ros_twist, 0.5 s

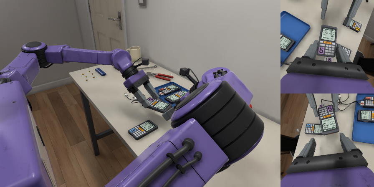R 561 78 879, -21 64 -74, 95 32 0, 80. L 535 185 878, 26 -65 -72, -93 -37 0, 59. Camera 154 -362 1299, 45 74 -50, 84 -54 -4

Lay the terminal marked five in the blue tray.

right_twist: {linear: {x: 0.022, y: -0.069, z: 0.006}, angular: {x: 0.00, y: 0.00, z: 0.00}}
right_gripper: {position: 0.080}
left_twist: {linear: {x: 0.218, y: -0.021, z: -0.023}, angular: {x: 0.00, y: 0.01, z: 1.34}}
left_gripper: {position: 0.049}
